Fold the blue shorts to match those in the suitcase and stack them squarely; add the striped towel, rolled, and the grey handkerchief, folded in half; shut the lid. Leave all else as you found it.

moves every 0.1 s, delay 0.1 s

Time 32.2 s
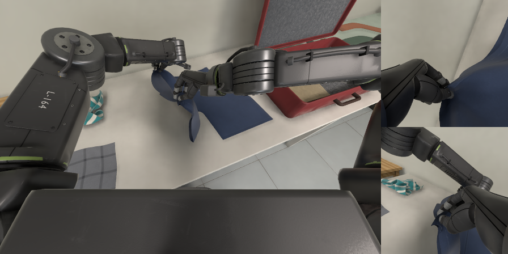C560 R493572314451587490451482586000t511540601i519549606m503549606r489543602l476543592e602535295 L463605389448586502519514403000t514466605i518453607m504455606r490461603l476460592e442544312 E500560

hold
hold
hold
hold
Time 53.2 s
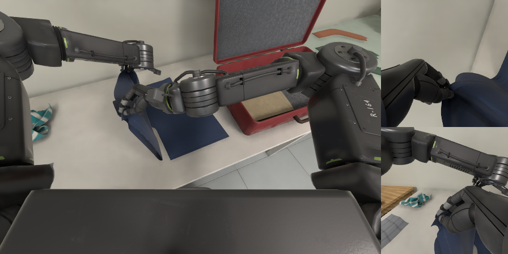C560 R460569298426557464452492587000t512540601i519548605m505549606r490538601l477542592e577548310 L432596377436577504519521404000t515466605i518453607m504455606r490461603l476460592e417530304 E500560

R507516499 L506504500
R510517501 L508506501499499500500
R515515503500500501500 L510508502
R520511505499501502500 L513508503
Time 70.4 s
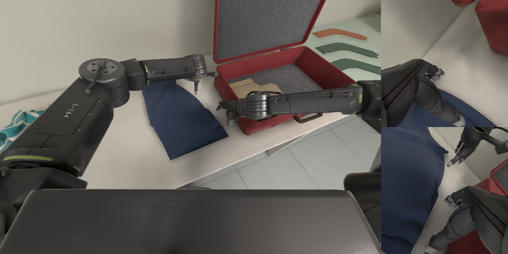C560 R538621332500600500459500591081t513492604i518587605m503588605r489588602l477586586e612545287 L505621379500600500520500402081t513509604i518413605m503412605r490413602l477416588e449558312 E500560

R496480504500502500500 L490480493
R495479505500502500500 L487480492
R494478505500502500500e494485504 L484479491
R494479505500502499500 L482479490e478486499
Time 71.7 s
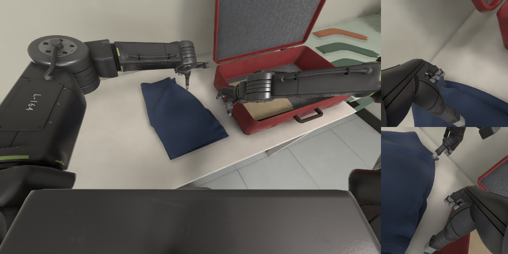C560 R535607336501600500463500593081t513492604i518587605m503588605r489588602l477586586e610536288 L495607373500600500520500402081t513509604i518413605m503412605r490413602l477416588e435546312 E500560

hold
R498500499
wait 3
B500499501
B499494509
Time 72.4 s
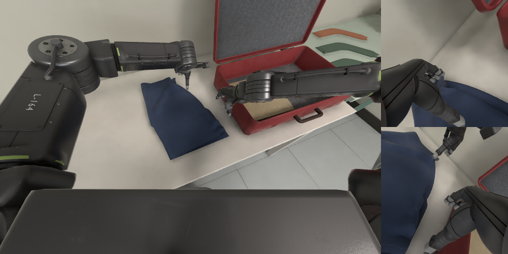C560 R535607336501600500463500593081t513492604i518587605m503588605r489588602l477586586e609536288 L495607373500600500520500402081t513509604i518413605m503412605r490413602l477416588e435546312 E500560

B496485524
L500499498 B494475540
B493466553
B492461562
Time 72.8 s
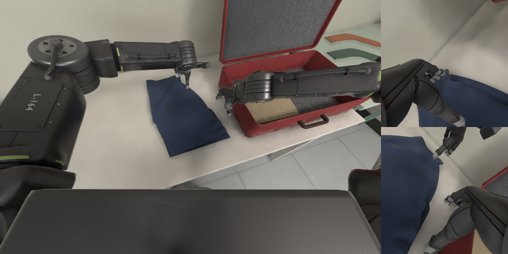C560 R535607335501600500463501593081t513492604i518587605m503588605r489588602l477586586e610536286 L495607373500600500520500402081t513509604i518413605m503412605r490413602l477416588e436546313 E500560

B492459566
B492459565
B493463558
B494471547
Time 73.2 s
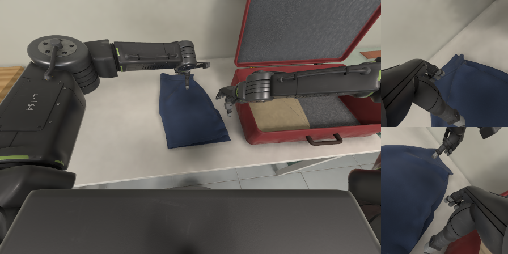C560 R535607336500600500463501593081t513492604i518587605m503588605r489588602l477586586e609536287 L495607373499600500520500402081t513509604i518413605m503412605r490413602l477416588e435546314 E500560

B496480532
B498491515
hold
hold
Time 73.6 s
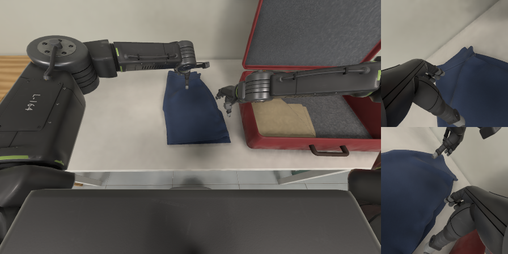C560 R534607336500600500463500593081t513492604i518587605m503588605r489588602l477586586e608536289 L494607373499600500520500402081t513509604i518413605m503412605r490413602l477416588e434546312 E500560

L499499499
hold
hold
R500499499
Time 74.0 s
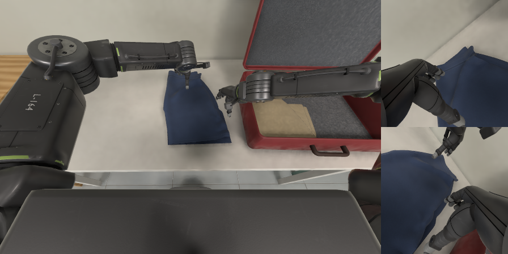C560 R535607336501600500463500593081t513492604i518587605m503588605r489588602l477586586e609536288 L495607373500600500520500402081t513509604i518413605m503412605r490413602l477416588e435546312 E500560

hold
hold
hold
R498500505500502500500t500501500i500499500m500499500r500498500l500501500 L494500494500501500500t500496501i500501500m500502500r500502500l500501501
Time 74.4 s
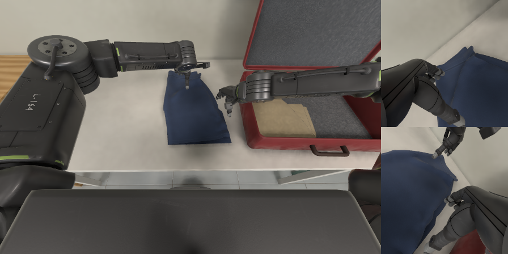C560 R535607336501600500463501593081t513492604i518587605m503588605r489588602l477586586e609536288 L495607373500600500520500402081t513509604i518413605m503412605r490413602l477416588e435546312 E500560

R496502511500504500500m500500499r500496500l500497502 L488501489500502500500t500494501i500502500m500501500r500504500
R493504519500506500500t500513503i500493502m500496501 L481504482500503500500t500480503i500508502m500505501
R491506524500508500500t500503500i500497500m500498500l500501500 L476507478500504500500t500499500i500502500m500501500
R491509526501509500500t500509501i500496501m500497500l500499500 L474510476500504500500t500488501i500508501m500505500
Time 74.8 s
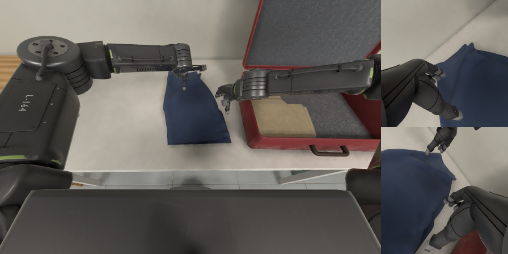C560 R534608340500600499468501595074t513498606i518583606m503585606r489584602l477584588e607536290 L491608370499600500518500402067t513497606i518418606m503416606r490416602l477417588e431546311 E500560

R491512526501510500500t500521500i500489501m500494500 L474512475500504499500t500508498i500498499m500501499
R492514524501510500500t501537497i499483501m500490501 L476514477499504499500
R492515522501510500500t500490499i500507498m500501500e478508518 L478516479499505500500m500499500
R493517519501510500500i500516497 L480517481499505500500e479504492
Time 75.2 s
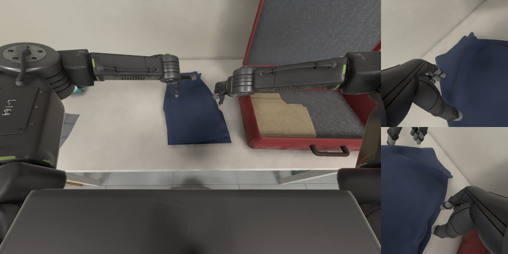C560 R531612348500600499478501598035t513524605i517565609m503578606r489584602l477581589e601539296 L483612363500600501513501401072t513502605i518418606m503417605r490416602l477417588e421547308 E500560

R494518517501510500500i501516497m500505499 L482518484500505500500
R494520513501510500500t500490498i501509498 L485520486500504500500
R495521511501509500500i500506498 L488521488500504500500
R495524508501507500500 L490524490
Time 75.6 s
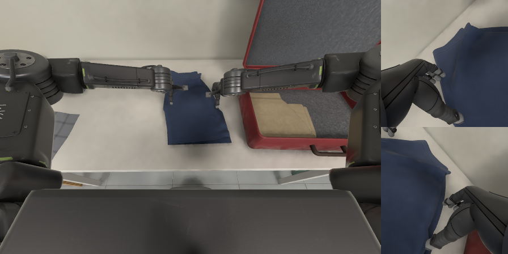C560 R529618354500600500489500599073t513497605i518580607m503583605r489584602l477581589e595542301 L478618358500600500508500400074t513504604i518417605m503417605r490416602l477417588e414549305 E500560

R496526507501505500500 L492526492499503500500
R497527506 L493527493
R498526504500502500500 L495526495
R498522502500502500500 L496523496500501500500
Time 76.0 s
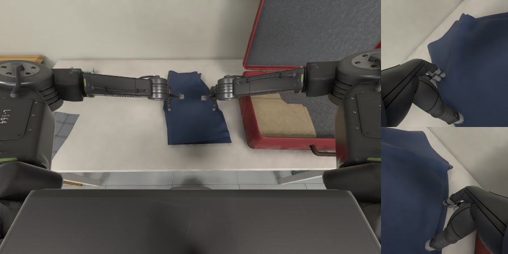C560 R528627356500600500494500600074t513496605i517581607m503583605r489584602l477581589e591548304 L475627355500600500505500400074t513504604i518417605m503417605r490416602l477417588e412553303 E500560

R499517500 L498518497
R499510499
R500505499
L500501499
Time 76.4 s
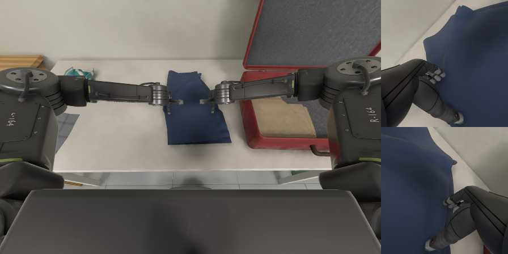C560 R527632357500600500496500600074t513496605i517581607m503583605r489584602l477581589e589552305 L475632355500600500504500400074t513504604i518417605m503417605r490416602l477417588e412557303 E500560

R500500499 Le501497501
Re498499501
Ri501504499
Rt500504501m500499500r500497500l499500500
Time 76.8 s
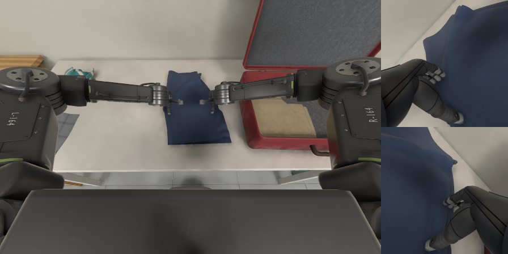C560 R527632357500600500496500600074t513496605i517581607m503583605r489584602l477581589e589552305 L475632355500600500504500400074t513504604i518417605m503417605r490416602l477417588e412557303 E500560

Rt500511501i500501500m500497500r500496500 L500500499
R500501499t500518501i500495501m500495500 L500501499
R500502499t500516500i500494501m500495500r500498500l500501500 L500503499
R500504499t500507499m500496500r500497500l500499500 L500504499
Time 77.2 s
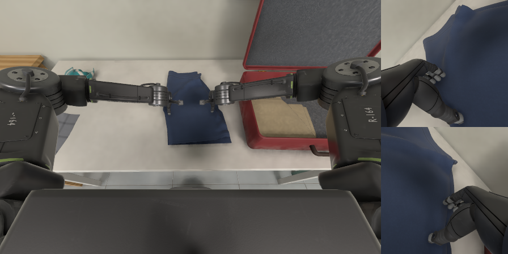C560 R527633357500600500496500600058t513509606i518580607m503579605r489580602l477579590e589552305 L475633355500600500504500400074t513504604i518417605m503417605r490416602l477417588e412557303 E500560

R500504499t500500499i500498499m500496500r500495500l500497501 L500504499
R500504499t500499499i500497499m500494500r500492500l500493502 L500504499
R500504499t500498500r500493500l500494501 L500504499
R500504499i500497499m500496500r500494500l500495501 Lr499500500
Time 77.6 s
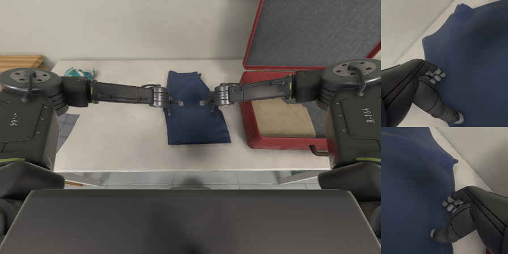C560 R527634357500600500496500600050t513513605i518576606m503573605r490573602l477574592e589553305 L475634355500600500504500400075t513504604i518417605m503417605r490417602l477417588e412558303 E500560

Rt500498500r500496500l500497500
Rm500497500r500497500l500497500
Ri500498500r500497500 L499503500
Rl500498500
Ri500498500m500498500 Li500501500
hold
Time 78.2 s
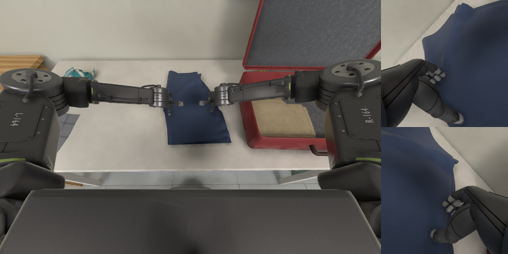C560 R527634358500600500496500600048t512512604i518575605m504570605r490566602l477568592e588554306 L475634356500600501504501400075t512504604i518417605m503417605r490417602l477417588e412558303 E500560

R500504499m500498500r500499500 L500503499
Ri500498500 Lt500500501m500500501
Rm500498500l500499500
Lt501500500
Lr499499501
hold
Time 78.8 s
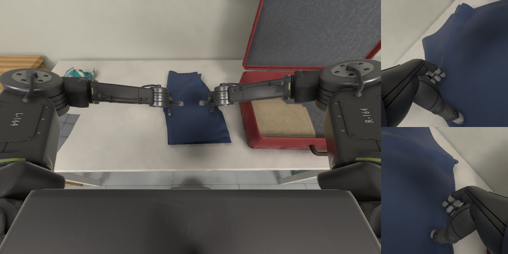C560 R527634358500600500496500600048t512512604i518574605m504570605r490565602l477567592e588554306 L475634356500600501504501400074t512504605i518417605m503417605r490417602l477417588e413558304 E500560

hold
Rt501503500i500496500m500497500 Lt501498500i500504500m500503500r499501500
Rt501516497i500489500m500494499 Lt500495500i500506500m500505500r500503499l500502501
Rt503530491i500481498m500489498 Li500506500
Rt505540484i499475496m500486497r500498500l500498500 L499503499t500494500i500506500m500505500r500504500l500503501
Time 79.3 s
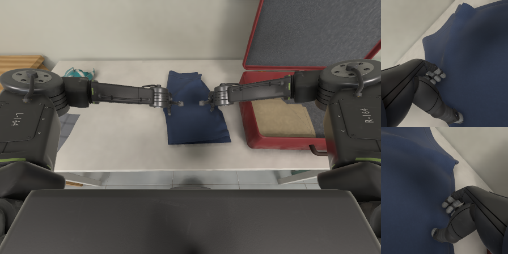C560 R527634358500600500496500600037t513519603i518570605m504566605r490565602l477567592e588554306 L475634356500600501504501400070t512503604i518421605m503418605r490419602l477418589e413558304 E500560

Rt504530486i499477495m500487497r500494500l500494500 Lt500494500i500506500m500506500r500505500l500503501
Rt502518492i500481495m500488498r500491500l500491500 Lt500494500i500507500r500505500
Ri500482495m500488498r500491500l500492500 Lt500493500i500507500m500506500r500505500l500505502
Rt502514492i500482494r500493500l500494500 Lt500493501i500506501m500505501r499506500l500510502
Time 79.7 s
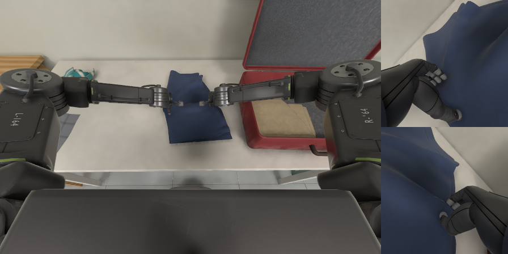C560 R527634358500600501496499600000t515544596i517557604m503557604r490558602l477559592e588554306 L475634356500600501504501400062t512499604i518426605m503423605r490423602l477421590e412558303 E500560

Rt502516491i500481493m501487496r500495500l500495500 Lt500493501i500507501m500506501
R501504498i500480493m501487496 Li500506500r500505500
Rt502517490r500497500l500497500 L500504499i500504500m500505500r500505500l500504500
Rm500486495 Li500504500m500505500r500505500l500504500
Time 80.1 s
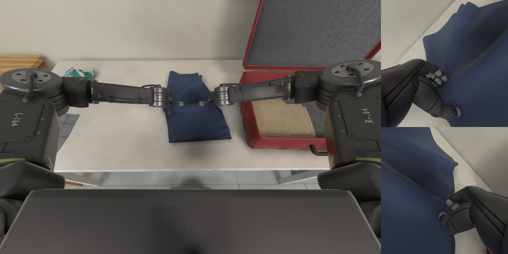C560 R527634358500600501496499600000t516544597i518556605m504556605r490552602l476553592e588554306 L474634356500600501504501400054t512495605i518430605m503427605r490429602l477431592e412558304 E500560

Rt501518489i499479492r500498500l500498500 Li500505500m500505500r500505500l500504500
Rm500485495r500498500 L500503498t500497500r500505500l500504500
R501504499 Lt501500500i500505500m500505500r500505500l500504500
Rt502519488i499478491l500499500 Lt500501500i500505500m500505500r500505500l500504500
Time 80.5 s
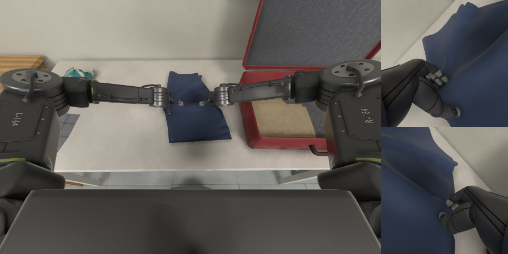C560 R527634358500600501496499600000t516544598i518556605m503555606r490550603l476551592e589554306 L475634356500600500504500400051t512495605i518432605m503430605r490435602l477437592e413558304 E500560

Rm501485494r500498499 Li500505500m500505500r500505500l500505500
Li500505500m500505500r500505500l500505500
Rl501499500 Li500506500m500505500r500505500l500505500
R500504498i497478491 Li500506500m500505500r500505500l500506500
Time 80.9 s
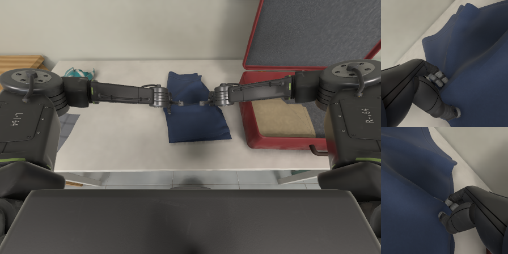C560 R527634358500600501496499600000t517544598i520556605m505555606r489549602l476550592e589554306 L475634356500600500504500400049t512496605i518436606m503433605r490441602l477443592e412558304 E500560

Rr500499500 L499504499t501501500i500506500r500505500l500506500
Li500507499m500505500r500505500l500506500
Li500507499r500505500l500506500
L500503498i500507500m500505501r500505500l500506500
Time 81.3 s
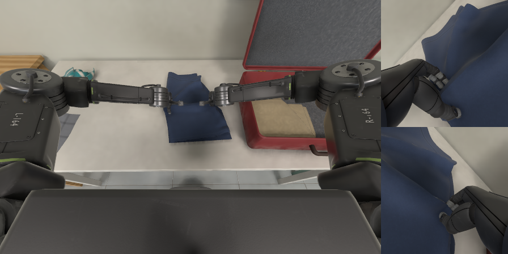C560 R527634358500600501496499600000t515544598i515556605m504555606r489549602l477550592e589554305 L475634356500600501504501400045t512497605i518440606m503438605r490446602l476450592e413558303 E500560

Lm500504500r500505500l501506500
R501503499 Li500506500m500505500r500506500l501506500
L500504498i500508499m500505500r500506500l501505500
R501504499 Li500508499m500505500r500506499
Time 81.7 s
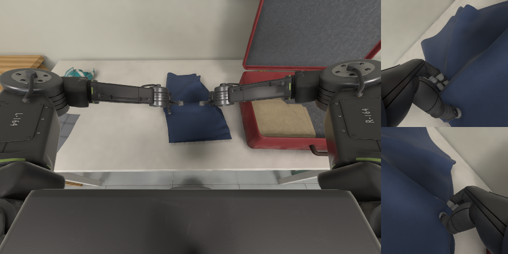C560 R527634358500600501496499600000t515544598i515556605m504555606r489549602l477550592e589554305 L475634356500600500504500400040t513497605i518445606m503443605r489452603l477458592e413558303 E500560

Li500508499m500505500r500507499
Rm500485494 Li500507500m500505500r500506499
L499503498i500501499m500505500r500505500
Lm500505500r500504500
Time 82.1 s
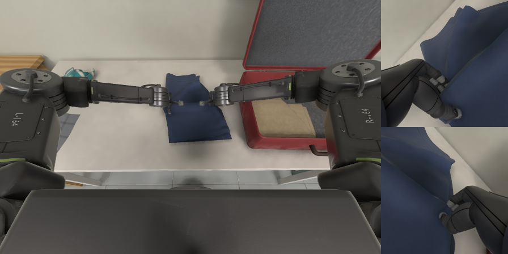C560 R527634358500600501496499600000t515544598i515556605m504555606r489549602l477550592e589554305 L475634356500600500504500400035t513498605i518451606m503449605r489459602l477460592e413558304 E500560

L500504498m500505500
Lm500505500
Li500499501
Lt500481499i499506498m501504498r500495500l500495500
Lt502465494i499515494m501508496
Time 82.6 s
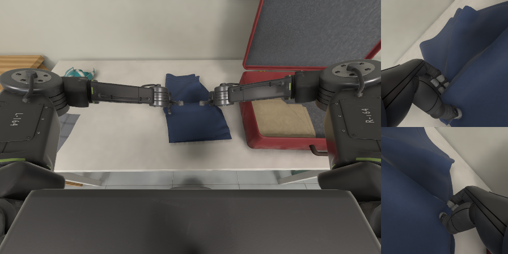C560 R527634358500600501496499600000t515544598i515556605m503554606r489549602l477550592e589554305 L475634356500600500504500400033t513498605i518451605m503453606r489462602l477460592e413558304 E500560

Lt504451483i498525489m501516493r500499500l499500500
Lt504460483i498522491m501516494r500502501l499504500
Li498523490m501516494
Lt503464483i497523488
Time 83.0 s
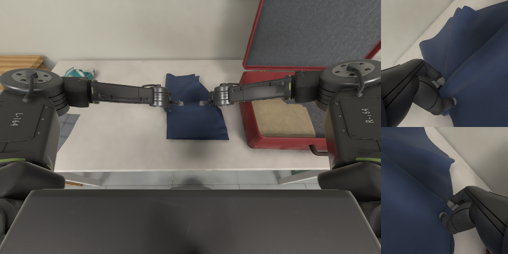C560 R527634358500600501496499600000t515544598i515556605m503554606r489549602l477550592e589554306 L475634356500600500504500400007t515479603i518459604m504459604r489460602l476458592e413558304 E500560

Lt503463482i497523487m501513493
Lt503461481
R501502499 L499503498t503460480
R501499499 L499500498t503459480
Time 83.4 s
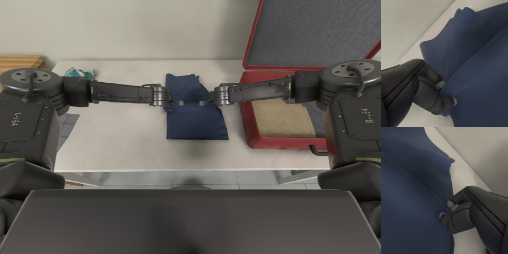C560 R527634358500600501496499600000t515544598i515556605m503554606r489549602l477550592e589554306 L475634356500600500504500400005t515479604i517462604m504462605r489461603l476460592e413558304 E500560

R501494499499501500500 L499495498
R501489499t503520487r500499500 L498490498500500500500
R501484499i502477491m501485493 L498486499
R501482498r500499500l500499500 L499482499
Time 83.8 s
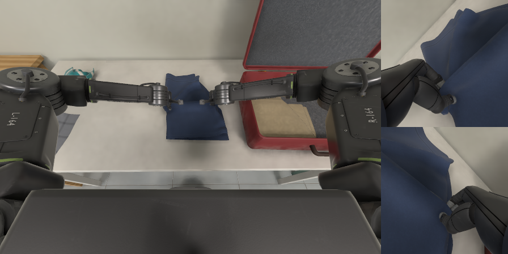C560 R527632357500600500496500600000t515544598i515556605m504553606r489548602l477550592e589553305 L474632355500600500504500400003t515476604i518461605m504462605r489461603l476460592e412557303 E500560

R501481498r500499500 L499481499
R501481499m499485493 L499480499
R501482499 L499482499
R501484500499500500500t502521486r500499500 L500483499
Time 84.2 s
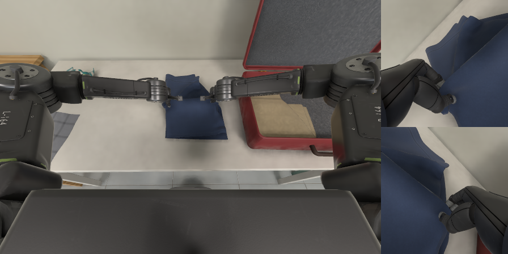C560 R528626357500600500496500600000t516544598i517556605m503553606r489548602l477549592e591550304 L474626355500600500504500400002t515476604i518460605m504462605r489461603l476460592e410554302 E500560

R501487499 L500486499
R501489499i499476491 L499488499
R501492499i499475490l500499500 L499492499
Rm502486494r500499500
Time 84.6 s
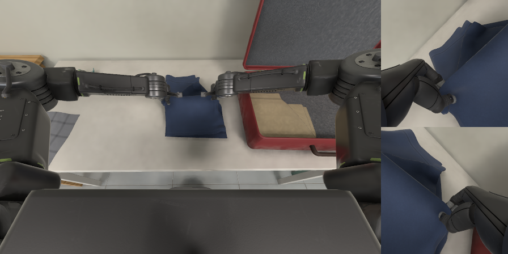C560 R528622357500600499496501600000t516544599i513556605m502551605r489547602l477549592e592547303 L474622355500600500504500400002t515476604i518460605m504462606r489461603l476460592e409552302 E500560

Rt501522485l500499500
Rm501491496r500498500l500499500
Rt500520486i489479491l500498500
Rm501494498
Rr500499500
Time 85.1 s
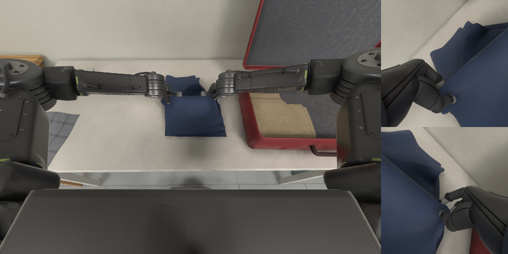C560 R528622357500600499496501600000t517547598i528553605m503542602r489545602l477547592e592547303 L474621355500600500504500400002t515476604i518460605m504462606r489461603l476460592e409552302 E500560

hold
Rt501520486i489478491
hold
R500497499m500493497r500499500l500499500e498497501 L500498499
R500494499e500496500 L500494499
R500490499t501521485i489477490e499492500 L500490499
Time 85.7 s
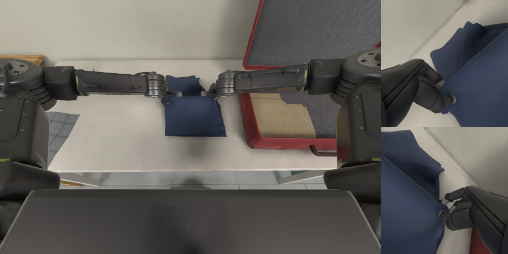C560 R528621357500600499496501600000t517548598i527553606m504542603r489544602l477545592e592546303 L474621355500600500504500400002t515476604i518460605m504462606r489461603l476460592e409552302 E500560

R500485499r500499500l500499500 L500486499e501491501
R500482499501500501500i491476490 L500483499e500490501
R500481499i493474489e502492498 L500481499e500488500
R500481498e502491498 L500480499
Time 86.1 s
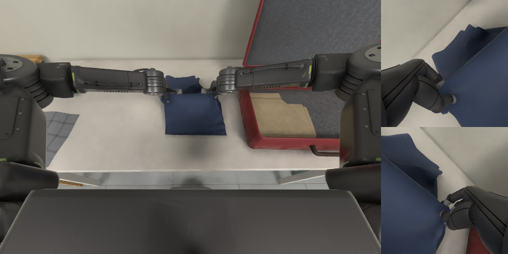C560 R528617357500600499496501600000t515548598i522556606m503542603r489543602l477544592e592543303 L474617355500600500504500400002t515476604i518460605m504462606r489461603l476460592e409549301 E500560

R500481498m501493496 L500481499
R500481499 L500481499
R500482499 L500483498
R500485499 L500486499
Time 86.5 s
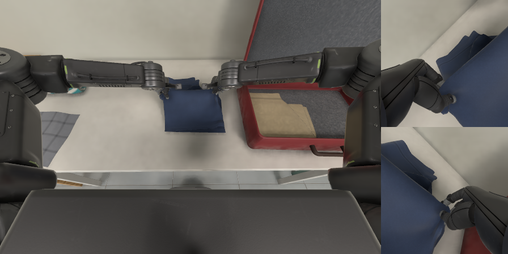C560 R528612357499600500496500600000t516548598i523556606m503541603r489542602l477544592e593540302 L474612355500600500504500400002t515476604i518460605m504462606r489461603l476460592e408545301 E500560

R500488499 L501488499
R500492499
L500495499
hold
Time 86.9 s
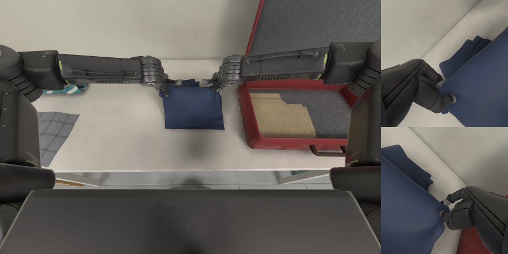C560 R528608357499600500496500600000t516548598i523556606m502541603r489542602l477544592e594538302 L474608355500600500504500400002t515476604i518460605m504462606r489461603l476460592e408544301 E500560

hold
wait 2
R500498499
R500495499 L500495499
R499490499 L500490499
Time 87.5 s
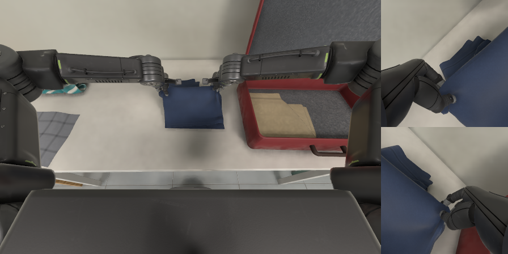C560 R528607357499600500496500600000t516548598i523556606m502541603r489542602l477544592e594538301 L474607355500600500504500400002t515476604i518460605m504462606r489461603l476460592e408543301 E500560

R499484499 L500484499
R500479499 L500479499
R500476499501500500500 L500476499
R500475499 L501475499
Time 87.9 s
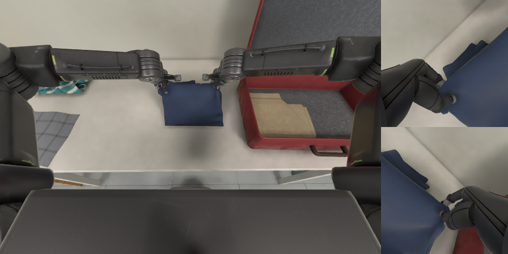C560 R528602357499600500496500600000t516548598i523556606m502541603r489542602l477544592e594536301 L474603355500600500504500400002t515476604i518460605m504462606r489461603l476460592e407542300 E500560

R500475499 L501475499
R500474499e499486497 L501475499e501485498
R499475499500500499500 L500474499e503480498
R499474499 L500474499e503476497
